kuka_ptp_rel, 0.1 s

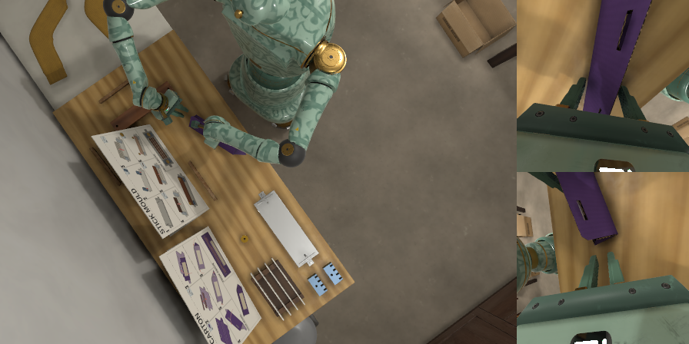R joints 112 30 -125 91 -64 61 -61, 489 -103 46, -23 41 -88, 95 -8 -29, 18. L joints 104 21 -113 100 -114 79 -28, 476 67 24, 1 -3 -100, -99 -10 -1, 60. Torso joints 256. Base. Camera 559 317 1528, -5 -3 -100, -62 78 1

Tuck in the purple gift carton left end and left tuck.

R: PTP_REL {A1 1.24, A2 0.73, A3 -0.91, A4 2.52, A5 -1.61, A6 -3.28, A7 0.43}
L: PTP_REL {A1 -0.61, A2 5.66, A3 0.95, A4 3.25, A5 0.33, A6 -3.09, A7 -1.24}
L: GRIP(66.3)
